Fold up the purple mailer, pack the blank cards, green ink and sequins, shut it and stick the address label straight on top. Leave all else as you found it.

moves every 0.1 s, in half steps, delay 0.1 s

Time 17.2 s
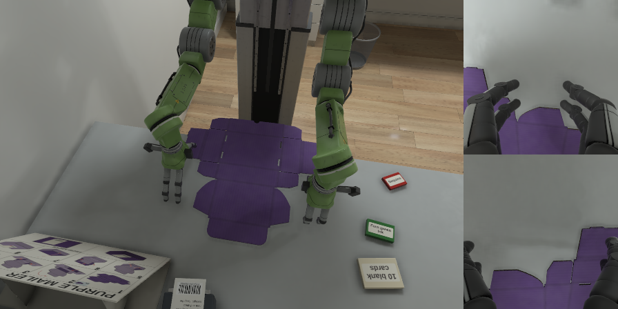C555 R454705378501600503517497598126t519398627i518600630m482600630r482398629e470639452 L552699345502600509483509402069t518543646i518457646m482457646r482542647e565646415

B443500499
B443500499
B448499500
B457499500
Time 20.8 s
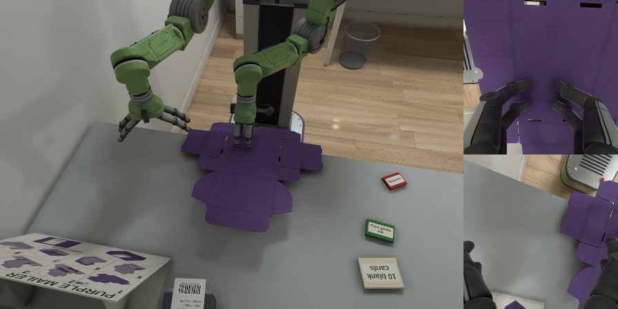C555 R435678395500600500599500514126t519399627i518600630m482600630r482398629e464626467 L503707410495596471483471406035t518527646i518476646m482476646r482526647e561655479

L506510509462500504500i500495501r500502500
L507510508462500504500i500495501m500496501
R502500501 L507512508462500507500i500495501m500496502r500503500
L507514508462500507500m500496502
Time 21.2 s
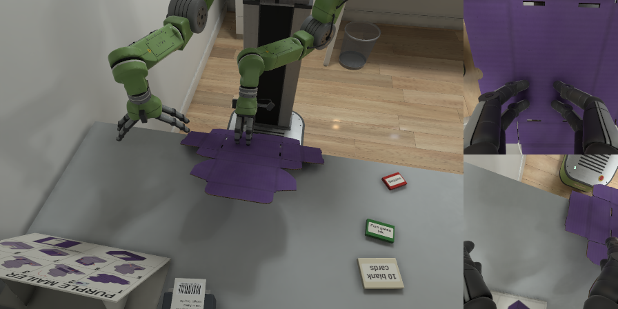C555 R435678395500600500599500513126t519399627i518600630m482600630r482398629e463625466 L504708411490584446485445418037t518527646i518473646m482473646r482526646e570659490

L506514505464500506500
L505514504464500506500r500502501
L506514502461500506500i500498501
L504514501461498506500i500499501m500495502
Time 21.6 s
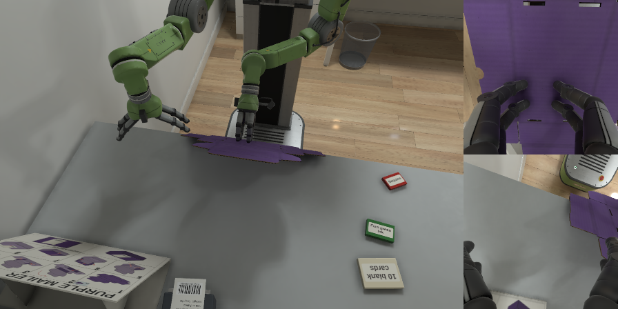C555 R435678396500600500599500513126t519399627i518600630m482600630r482398629e463625466 L504708412486565425489424436040t518527646i518471647m482474646r482527646e578660497

L506516499464498506500
L504516498464500506500i500500501
L505516496462500504500i500501500r500502502
R508500496 L504514495465498504500
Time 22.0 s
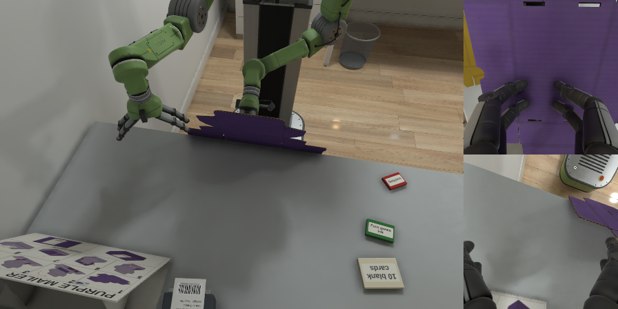C555 R435678396500600500599500513126t519399627i518600630m482600630r482398629e463625466 L504710413483537409493407464039t518527646i518472647m482475647r482528646e582661499

R541502491 L503510492478498503500m500494501
R579502483
R595500478 Lm500493502r500500501
R595500478 Lm500492502
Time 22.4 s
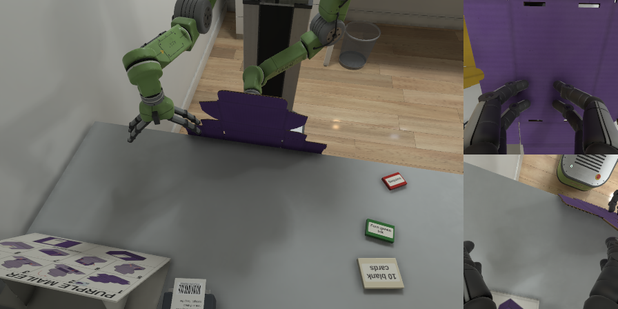C555 R446678393500600500599500513126t519399627i518600630m482600630r482398629e467626466 L504710414482527405495404473038t518527646i518473647m482475646r482528647e581661498

R582502486 Li500501500
R566500491 Lm500492502r500499501
R552500493
R541500498 Lm500491502
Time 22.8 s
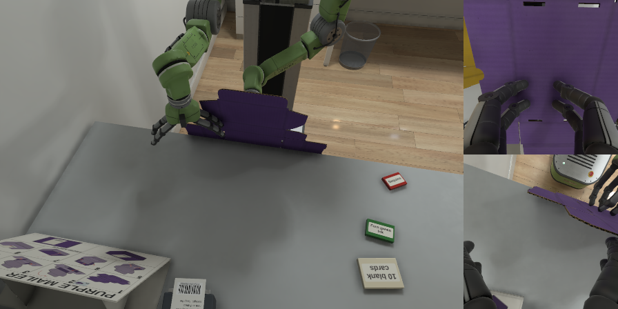C555 R463678391500600500599500513126t519399627i518600630m482600630r482398629e475628465 L504710414482527406495404473038t518527646i518472647m482475646r482528647e581661498

R523500499i500502498r500500499
hold
Ri500502499 Li500502499
Lr500499500
R500502497 L501504488504498498500m500491501
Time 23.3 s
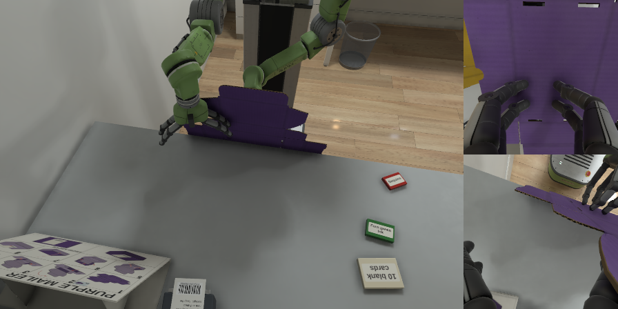C555 R467678391500600500599500513126t519399627i518602629m482600630r482400630e477628466 L504710413482527406495404473037t518527646i518473646m482474646r482527647e581661498

R500504490 L501500488516498495500i500500501
R499506482 L502498487530496492500i500499501m500491502
R497508478 L502496487538496493500r500500501
R495512479 L502498487539498491500t500504500i500496500m500491501r500505502
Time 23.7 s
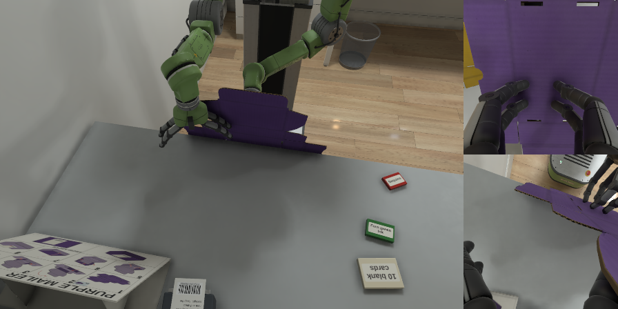C555 R467679389500600500599500513126t519399627i518602629m482600630r482400630e477627464 L504709413483538409493408462037t518527646i518474647m482470647r482525646e582661499

R495516479i500500499 L503502490539498491500r500506502
R497518480 L501504491539498491500t500506501m500498500r500507502
R497520483 L503506492539498491500t500509501i500495500m500501499r500511502
R498520486i500502498 L503506492541498491500i500496500m500503499r500511502
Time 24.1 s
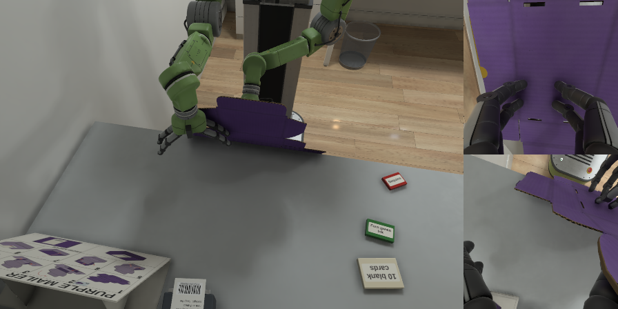C555 R466682383501600501599499513126t519399627i518600630m482600630r482400630e476625458 L504709413485564425488424437044t518530646i518470647m482463648r482528646e579660497

R499524487 L502506494541498491500t500512501i500493500m500499499r500515502
R499526487i500504497 L502506494541498491500t500509501i500497500m500500499
R500528490 L502506494541500491500t500514501i500493500m500494500r500518502
R500528493i500504497 L502506494541500491500t500510501i500497500m500497500r500514502
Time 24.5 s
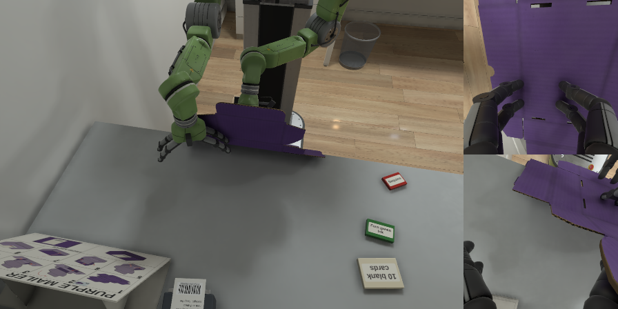C555 R466686381501600501599499513126t519399627i518601630m482600630r482400630e475625456 L504709414489581443486442420057t518537646i518464647m482464647r482535646e574660494

R501530496i500503497 L504504495541500491500t500514499i500492499m500493500r500519500
R500530497 L504502495541500491500t500510500i500496500m500497500
R500532500 L502502497543498489500t500513499i500492500m500492500r500522499
R502532504 L504502498543498489500t500507499i500495500m500495500
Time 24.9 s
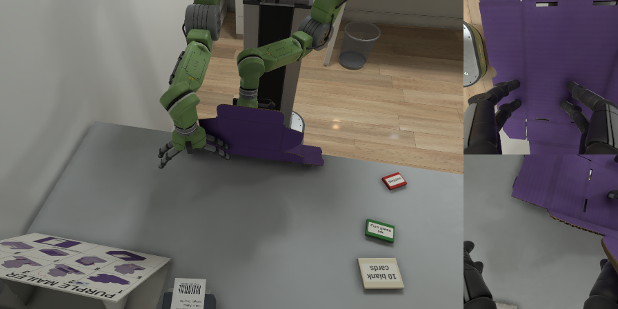C555 R465693379501600500599499512126t519399627i518602629m482600630r482400630e475626455 L505708415494595471482470406077t518551646i518457647m482458647r482543646e564656483

R502532507i500504497 L504506498541500491500t500510499i500491500m500490500r500526498e458480439
R502530507i500505496e502508504 L504512501539500491500t500497501i500496500m500496500r500522499
R502518507e502498504 L505516504525498493500t500498501i500492500m500492500r500527498e478486466
R504506505e502500504 L507520508510498497500t500495501i500496500m500497500r500517498e494500491
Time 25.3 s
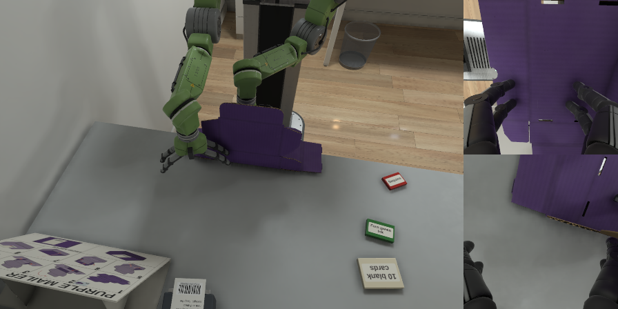C555 R465699379500600500599500512126t519399627i518601630m482600630r482400630e475628455 L505708415498600494481494402092t518559646i518451647m482450647r482556645e559653475

R502502507 L508520513502500497500t500502500i500490500m500493500r500516497e502506504
R502500507i500504496 L508520516501500498500t500500501m500497500r500492502e505506506
R502500507i500504496 L508520516500500500500t500504501i500486499m500492500r500491503e509508509
R502500507 L509520514500500500500t500500501i500496500m500494500r500488503
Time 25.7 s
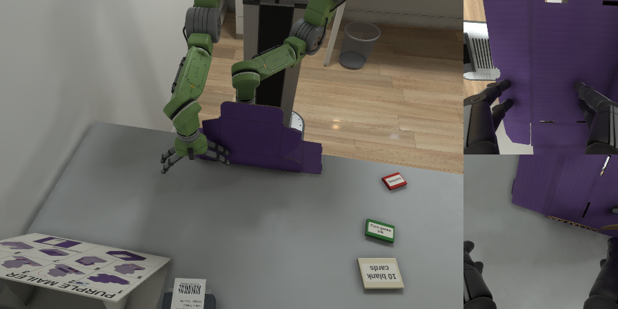C555 R465700380500600500599500512126t519399627i518603628m482600630r482400630e475628456 L505709417499600493482493402104t518562646i518441647m482444647r482570645e559654476

R504500508 L509522514499500502500t500504501i500495500m500488499r500498501
R504502508i500503497 L509524514494500501500t500501501i500500501r500495502
R506502509 L510528517490500500500t500506500i500494500m500485498r500501502
R503502512i500502498 L510534517486500502500t500501501i500499500m500486498r500497502
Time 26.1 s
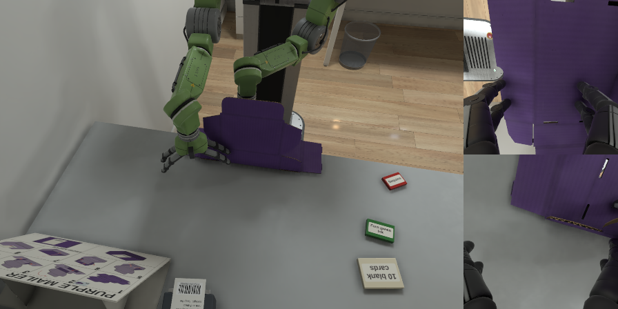C555 R465700381501600500599499512126t519399627i518604627m482600630r482400630e475629457 L505710418497599485482485403116t518567646i518435647m482442648r482568646e563656481

R502504514i500501498 L510540517480500503500t501506500i500494500m500477496r500501502
R503506517 L509542511476500502500t501500501i500498500m500487496r500496502
R504508518 L509546509473500503500t501501501i500492499m500493498r500500502
R504508518i500504497 L505542504471500506500t500497502i500497500m500503502r500497503
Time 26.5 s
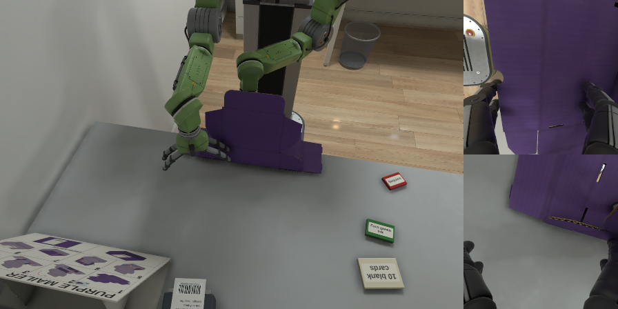C555 R466700383501600500599499512126t519398627i518601630m482600630r482400630e476630459 L505715420494595469483469407126t518575645i518429646m482422644r482575645e568659488

R505512521i500504496 L507544500471500506500t500501500i500492497m500500499r500502500
R505514521i500504496 L505542496471500506500t500500499i500493496m500498498r500502499
R505514521i500504496 L504538495475500504500r500501499
R503516520 L503530492482500501500i500498499m500497498
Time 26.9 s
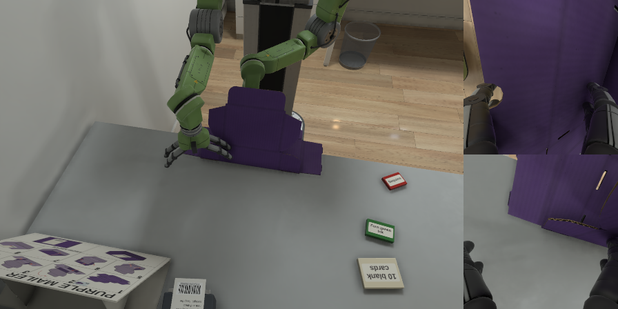C555 R467702387501600500599499512126t519398627i518601629m482600630r482400630e476633463 L505721420490583445485444418126t519581643i518421644m482421644r482582643e576661495

R503516517 L504518495492500501500t500494503m500498499
R503514512 Lt500493504r500496502
R503512510 Lt500492504r500495502
R502508507i500504496 L504508501508498499500t500491504r500494502
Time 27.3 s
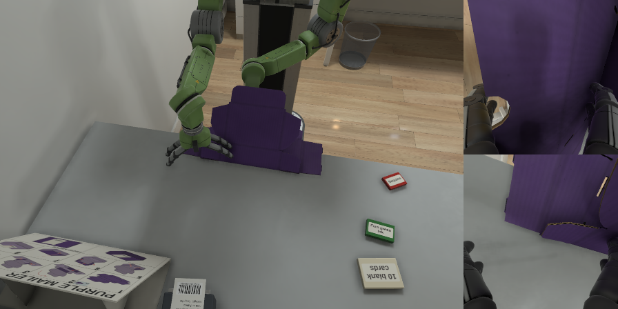C555 R467704389501600500599499512126t519398627i518602629m482600630r482400630e477636465 L505723418488576436486435425126t519583641i518419643m482418642r482584641e578661497

R501496496i500504496 L506502502517498497500m500501501
R499486484 L506496505528500493500t500491504r500493503
R497480473 L507490508536500492500t500494503i500502501m500502501r500495502
R495480466 L506486509540498492500t500493503i500509503m500508503r500490504
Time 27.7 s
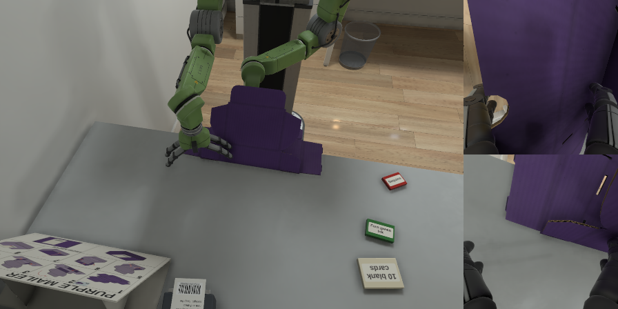C555 R467703388501600501599499512126t519398627i518602629m482600630r482400630e476634464 L505722419490581443485442420126t518583642i518419643m482418642r482584641e577661496

R493486465 L505484506543498492500i500510504m500509503r500489505
R493492465 L505484506543500492500m500508503r500489505
R496496472i500505496 L505488506538502493500t500491504i500505502m500508503r500487506
R497498480 L506492505532500494500t500492504m500505502r500488505
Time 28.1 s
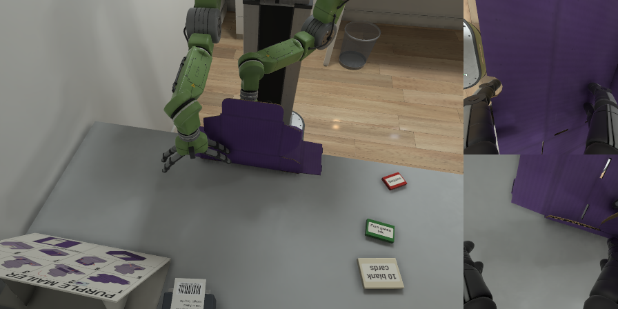C555 R465700380501600501599499513126t519398627i518602629m482600630r482400630e475628456 L506717421493593465484464408126t518581642i518428646m482426645r482582642e571659490

R497500483 L506494505529500494500t500495503i500499500m500500501r500491504
R499500482i500500499 L505496506530500492500t500497502i500496499m500496499r500494503
R497504478i500499500 L506494505536500492500t500497501i500494498m500494498r500496502
R496508475i500498501 L506490502539500491500t500497501i500495498m500495498r500496502
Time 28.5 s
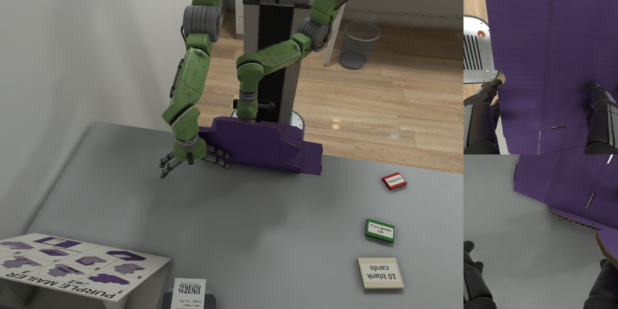C555 R465701376500600500599500513126t519398627i518606625m482600630r482400630e475623451 L506713422496598482483481403126t518581643i518429647m482428647r482581643e565657485

R497506483i500500499 L506496502528502493500t500497501i500495498m500496498r500496502
Ri500501499 L506504502515502496500m500497498
Ri500502499 Lt500498501r500497502
Li500498499m500498499r500497501
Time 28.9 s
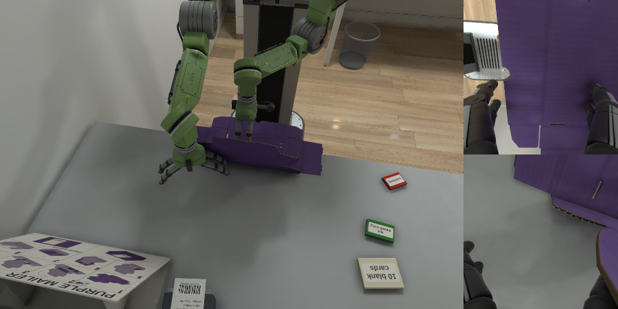C555 R464702372500600501599499513126t519398627i518600630m482600630r482400630e474617445 L506710422499600496482496402126t518581642i518423645m482423644r482582642e561655479

Lt500498501r500497501
L505510504
R500498503 Lm500499500
hold
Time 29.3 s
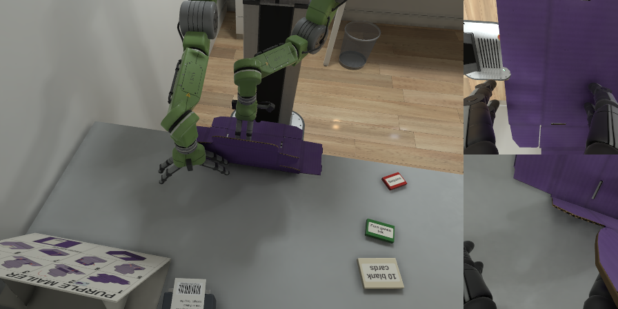C555 R464702372500600500599500513126t519398627i518603628m482600630r482400630e474617445 L506710422499600497482497402126t518582642i518421644m482421643r482583642e561654478

hold
R477504518495510504500 Lt500497502i500501500m500502501r500495502
R454512533490522507500
R445516541488526506500 Lt500497502
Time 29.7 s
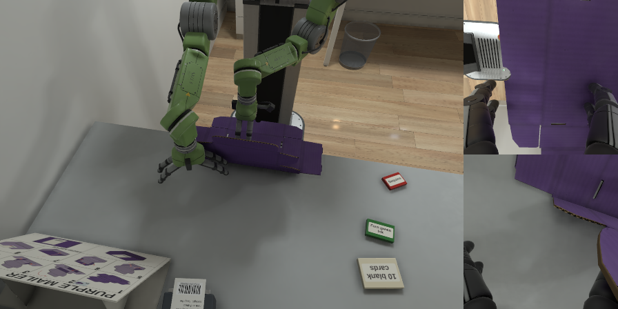C555 R462702373499600499599501510126t519399627i518603629m482600630r482400630e473621448 L506710422499600497482497402126t518582642i518421644m482421643r482582642e561654478

R442514539487526508500 Lt500496502i500501501m500502501r500495503
R443516537489526509500 Li500502501
R447514535491524509500 Li500501501
R462506542496520505500 Lt500497501i500500499m500499499r500496502
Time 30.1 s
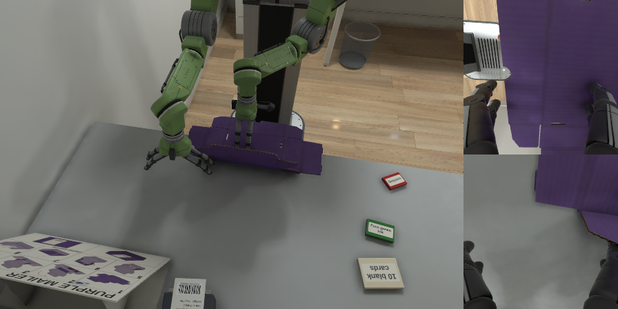C555 R449706381493599490599506490126t519399627i518603629m482600630r482400630e471634462 L506710422499600497482497402126t518582642i518423644m482423644r482582642e561654478

R482496549506514502500 Li500499499
R499490552516508499500 Lt500498501i500498499m500498499
R515486551522502497500 Lr500497501
R524488545531500495500 Lr500496502
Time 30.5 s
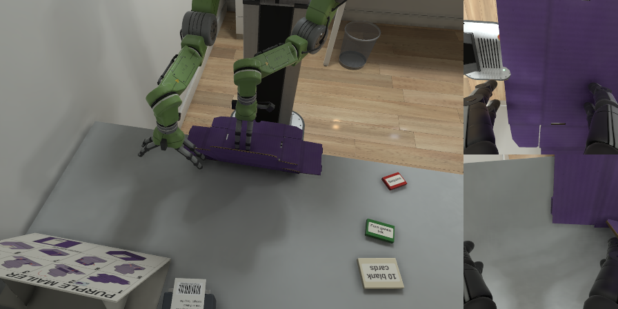C555 R444705391490599494597508479126t519399627i518603629m482600630r482400630e470639469 L506710422499600497482497402126t518582642i518422644m482422644r482582642e561654478

R529492538535500493500i500500499 Lr500497502
R540490534529500494500i500500499
R548490533521500495500
R552494531 Lm500499500
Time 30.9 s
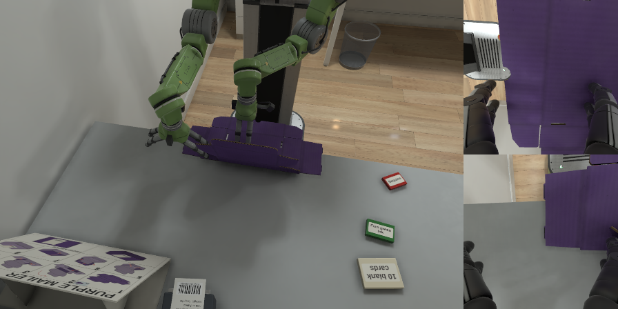C555 R451703401494598517598509480126t519399627i518600630m482600630r482400630e472635466 L506710422499600497482497402126t518582642i518421644m482421643r482582642e561655478

R551496525i500503497 Li500499500r500497501
R549500514 Lt500498501
R547504500
R540506490i500503498m500503498
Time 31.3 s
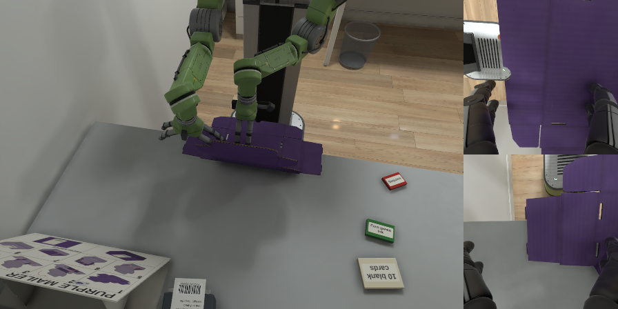C555 R461703406495598520598509481126t519399627i518599631m482600630r482400630e476637470 L506710422499600497482497402126t518583642i518420643m482420643r482583642e561654478

R531510481m500504497
R525512476
R515510479m500503498
R498500499
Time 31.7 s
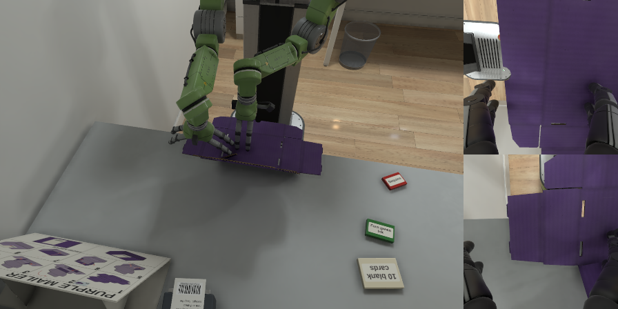C555 R468705402495598520598509481126t519399627i518602628m482603628r482400630e479635465 L506710422499600497482497402126t518582642i518420643m482420643r482583641e561654478

R480488520m500501499
R452484529
R434484529t500503502i500497502m500495503r500502501 L507506508
R456476520494500501500i500496504m500494505r500505504 L515482521507502498500t500499501i500499499m500499499r500498501
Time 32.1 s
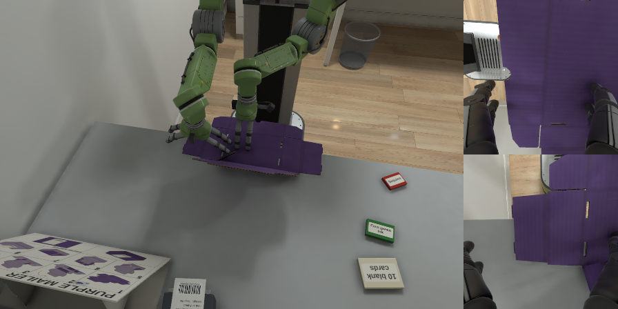C555 R463703404495598520598509481126t519399627i518602628m482604627r482400630e477637468 L506710422499600497482497402126t518583642i518420643m482420643r482583641e561654478

R490466510488500503500t500509506i500486510m500486511r500514510 L522458538507504498500t500499500i500498498m500498498r500499500
R509458509485500504500t500517509i500474515m500474515r500527514 L527464554t500505496i500493495m500493495r500505496
R515456511483500503500t500502502i500499500m500498500r500502500 L533488566t500502499i500497498m500497498r500503499
R517458507484500501500t500501502i500503497m500504496r500496497 L532502571t500506495i500493495m500493495r500507495
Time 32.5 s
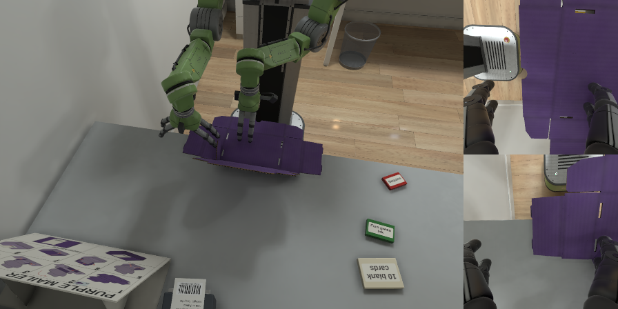C555 R458697407494599512598508480126t519409634i518588639m482589638r482414640e476639476 L509704429500600499480499402126t518583641i518418642m482418641r482582641e565655483

R519462504487500501500i500503498m500504498r500493497 L531506570t500502498i500497498m500497498r500503498
R521474498492498501500t500503503i500496502m500497502r500500501 L530506567t500508494i500492494m500492494r500507494
R524486495496500499500t500505504i500493504m500493505r500505503 L529506568t500503498i500497498m500497498r500503498
R526492494t500506504i500494504m500494504r500505503e507492500 L531506570t500507494i500492495m500492495r500508495
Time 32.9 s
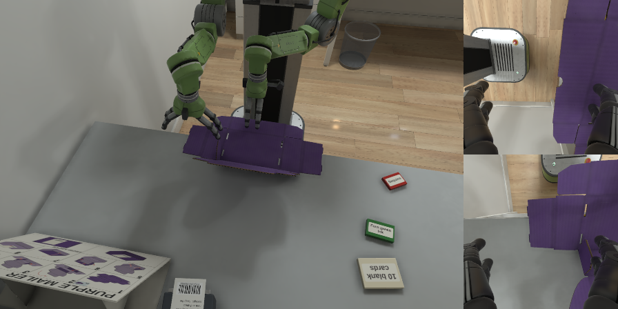C555 R463689407493600501598507480126t519410637i518587638m482588638r482412639e478640482 L517705447500600499480499402126t518590636i518410636m482410636r482590636e577657496

R531496495498500499500t500505504i500495503m500493504r500507504 L530510567t500502498i500497498m500497498r500503498
R531498495500500497500t500504503i500496503m500494503 L530532561t500507494i500492495m500492495r500508495
R528498496t500506504i500495503m500494504r500505503 L528550550t500507495i500492495m500491495r500508495
R528498493m500495503r500504503 L518534530t500506495i500493495r500508495
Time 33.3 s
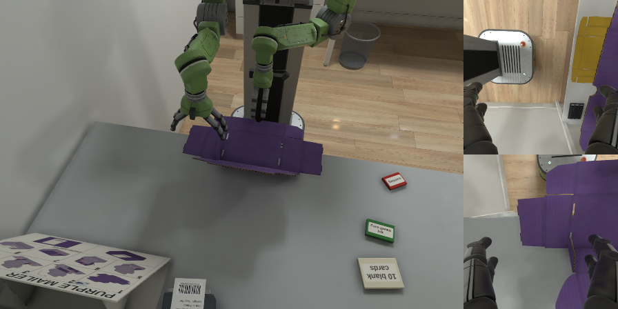C555 R468688406494600500598506479126t519416641i518582642m482581642r482419642e480639481 L522709459500600500480500402126t518595632i518405633m482405633r482595633e586656502

R528500493501500498500t500506504i500495503m500495503r500504503 L507512510
R529498494t500503502i500495503m500494502r500505503
R528498496500500497500t500505502i500493502m500494501r500507502
R528498496501500496500t500509501m500496501r500507501
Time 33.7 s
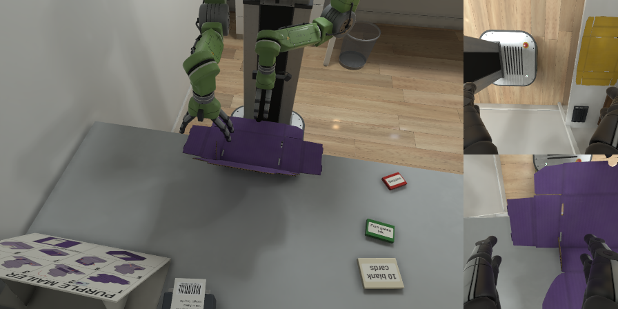C555 R474688404495600501598505479126t519423645i518577645m482575646r482423646e482638479 L525713463500600500480500402126t518600627i518400630m482397629r482602629e589657504

R528498496t500506501i500494501m500494500
R528498496t500508500i500494500m500495500r500504500
R529498494500500497500i500495500m500495500r500504500
R528502493t500504500i500495500m500495500r500505500
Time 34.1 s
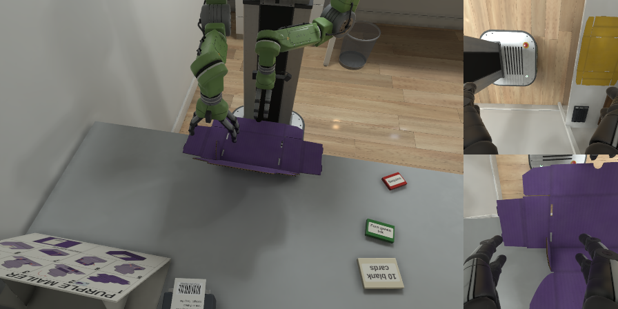C555 R481688403497600502598503479121t519432647i518569647m482567647r482431647e483638478 L525713463500600500480500402126t518600627i518400630m482397629r482602628e589657504

R524514495i500495500m500495500r500504500
R520546497500500497500t500502500r500504500
R517576497t500502500r500503500
R510580500t500503500i500498500m500498500r500501500e502514501 Le500516500
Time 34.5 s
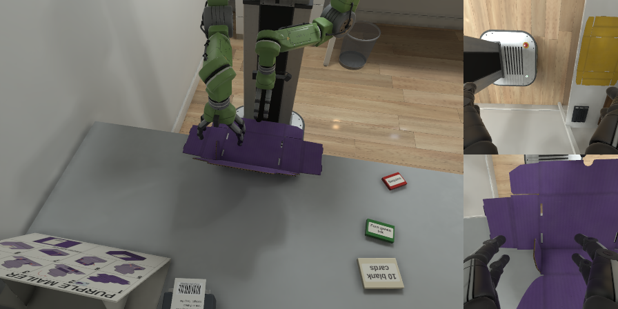C555 R487695401499600502598501479109t519437647i518562647m482561647r482438647e485641477 L525713463500600500480500402126t518600627i518400630m482397629r482602628e589657504

R503566502t500508502i500485502m500485502r500514502
R499550504t500501500i500499500m500500499r500501500
R499534502i500503499m500503499r500498499
R498526506m500508500
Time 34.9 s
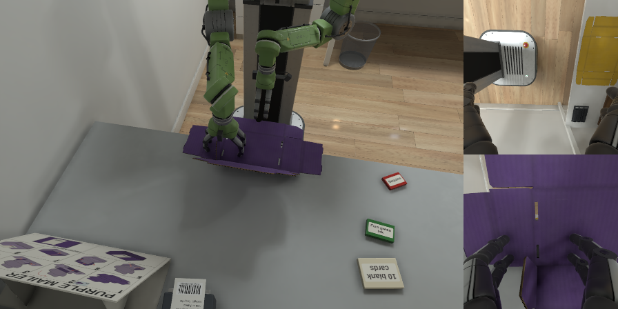C555 R488707401500600502598501479096t519442648i518554648m482554647r482445648e485642477 L525713463500600500480500402126t518600627i518400630m482397629r482602628e589659504

Ri500507499m500506500r500495499
Ri500508500m500504500r500494500
Ri500509500r500494500
Ri500510500r500493500
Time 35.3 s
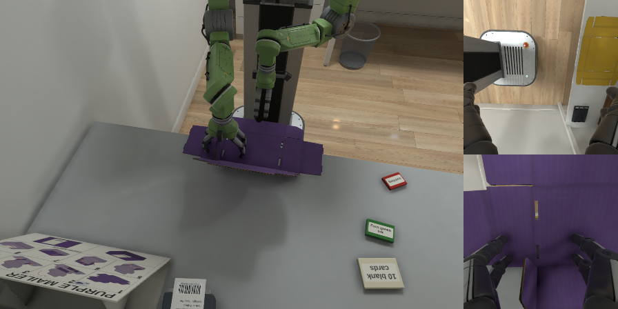C555 R487707401500600500598500480101t519439647i518556647m482560647r482443647e485642477 L525713463500600500480500402126t518600627i518400630m482397629r482602628e589659504

Ri500511499m500501500r500493499
Ri500512499m500499500r500493499
R500522507i500513499m500498500 L500498497
Ri500513499r500495499
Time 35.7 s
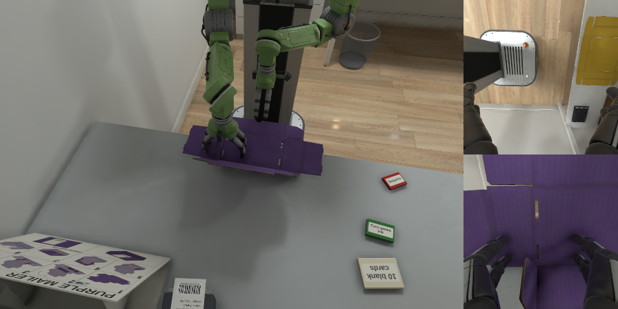C555 R487707400500600500598500480102t519439647i518557647m482563647r482439647e485642477 L525713463500600500480500402126t518600627i518400630m482397629r482602628e589659504

Ri500512498
R500520507503500502500i500501500
Ri500494501r500498500
Ri500492501r500501500 L497512490
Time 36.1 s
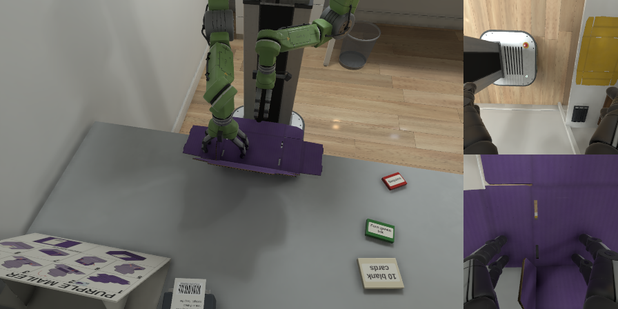C555 R488708400500600500598500480115t519438646i518569646m482561646r482435646e485643477 L525713463500600500480500402126t518600627i518400630m482397629r482602628e589659503

Rt499505501i500494502m500494502r500508502 L497534473500502500500
Rt500511501i500487503m500485502r500517503 L496530468
Rt500517502i500478504m500476502r500526503 L496504475499502502500
Rt500518501i500474503m500473501r500528502 L495474479t500503498
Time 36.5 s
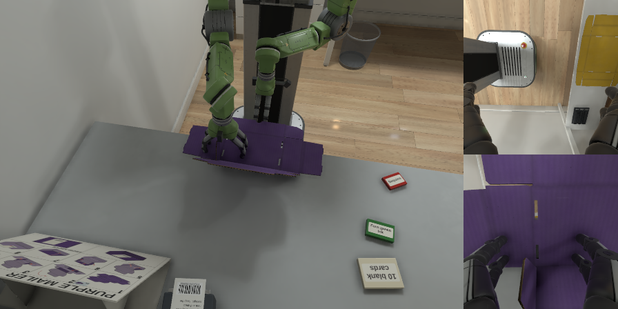C555 R488707400500600500598500480104t519443647i518563647m482558647r482439647e485642477 L525718458501600500479500402126t519598629i518400630m482397629r482601630e587659502

Rt500510501i500479502m500482501r500521501 L494450481t500505497
Rt500499500i500487500m500497501r500509500 L491440476t500506496r500504497
R495526511t500486499i500503498m500520499r500490499 L487442463t500507495r500505496
Rt500483498i500507498m500527498r500484498 L484452451t499507494r500506495
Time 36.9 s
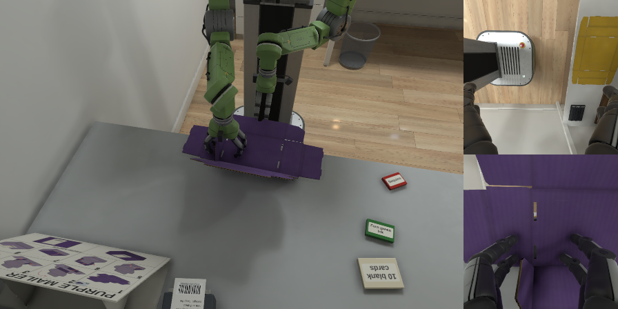C555 R488707400500600500598500479085t519453648i518554648m482540648r482452648e485642477 L524708454500600500479500402126t519598630i518400630m482397629r482599631e583658500

Rt500488499i500510498m500530497r500480498 L484466441t499506494r500505495
Rt500495499i500505499m500532496r500482497 L484482437t499505495r500504496
Ri500501500m500531495r500497499 L486496435
Rm500524495r500504501 L494496444r500508492
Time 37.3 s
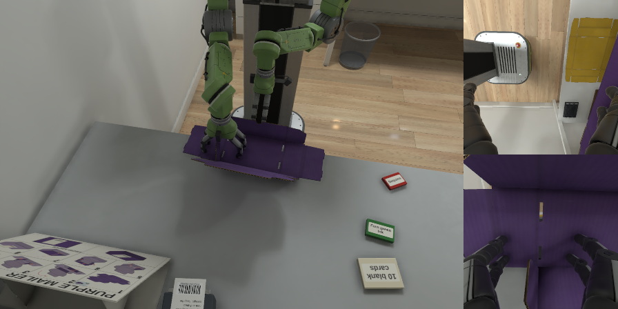C555 R487708400501600499598499479107t519439647i518562646m482555647r482435646e485643477 L521703444500600500479500402126t518600628i518400630m482397629r482598632e577658494

Rt500502500m500499500r500507501 L510480460t500502498r500509492
Rm500488503r500508502 L520474465t500501499r500511491
Rt500503501i500498501m500486504r500509502 L520482463r500510491
Rt500504501m500491502r500509502 L519494457r500506494
